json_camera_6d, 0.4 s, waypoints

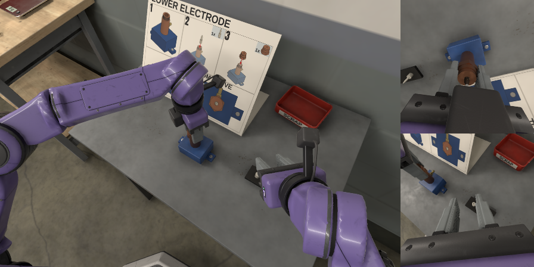R 144 62 481, -6 -22 97, 99 -17 2, 32. L -17 -4 626, 7 51 86, -46 -75 48, 34. Base. Camera 636, -7 -51 -86
{"right": {"position": [0.144, 0.062, 0.481], "rotation": [-0.159, -0.962, -0.224, 0.985, -0.168, 0.022], "gripper": 0.032}, "left": {"position": [-0.017, -0.004, 0.626], "rotation": [-0.883, 0.431, -0.186, -0.464, -0.746, 0.478], "gripper": 0.034}, "base": [0.000, 0.000, 0.000]}

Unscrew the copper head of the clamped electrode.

{"right": {"position": [0.144, 0.062, 0.481], "rotation": [-0.159, -0.962, -0.224, 0.985, -0.169, 0.022], "gripper": 0.032}, "left": {"position": [-0.018, -0.004, 0.625], "rotation": [-0.091, 0.859, -0.504, -0.994, -0.045, 0.103], "gripper": 0.000}, "base": [0.000, 0.000, 0.000]}
